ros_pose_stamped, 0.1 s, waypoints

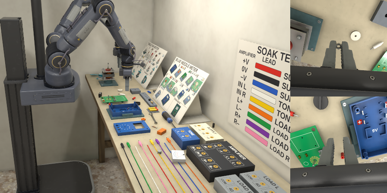R 433 -148 115, 0 0 -100, -21 -98 0, 16. L 469 209 157, 1 0 -100, 27 -96 0, 9. Base. Camera 44 -1730 646, 28 90 -34, 96 -29 3
right_pose: {position: {x: 0.4334, y: -0.1484, z: 0.1146}, orientation: {x: 0.994, y: -0.106, z: 0.000, w: 0.000}}
right_gripper: {position: 0.0162}
left_pose: {position: {x: 0.4694, y: 0.2089, z: 0.1565}, orientation: {x: -0.991, y: -0.134, z: -0.004, w: 0.000}}
left_gripper: {position: 0.0091}
base: {forward: 0.0000, left: 0.0000, turn_left: 0.000}

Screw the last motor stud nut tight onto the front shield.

right_pose: {position: {x: 0.4333, y: -0.1479, z: 0.1149}, orientation: {x: 0.994, y: -0.112, z: 0.000, w: -0.001}}
left_pose: {position: {x: 0.4149, y: 0.2594, z: 0.1848}, orientation: {x: -0.960, y: -0.280, z: 0.000, w: 0.001}}
left_gripper: {position: 0.0002}
base: {forward: 0.0001, left: -0.0009, turn_left: 0.000}
